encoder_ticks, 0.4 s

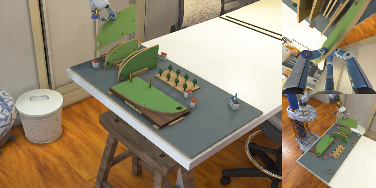R joints -35 38 -47 75 -143 -42 63, 732 58 229, 60 -1 -80, -14 98 -11, 2, tips 0 -12 145, 5 5 144, -5 5 144. Torso joints 583. Base. Camera -175 -1209 864, 55 63 -55, 77 -64 4
1650,2479,1509,2905,423,1565,2765,2,0,-12,145,5,5,144,-5,5,144,583,0,0,2048

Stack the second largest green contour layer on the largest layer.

1753,2342,1621,3083,478,1774,2402,28,0,14,128,-23,-13,117,22,-13,118,583,0,0,2048
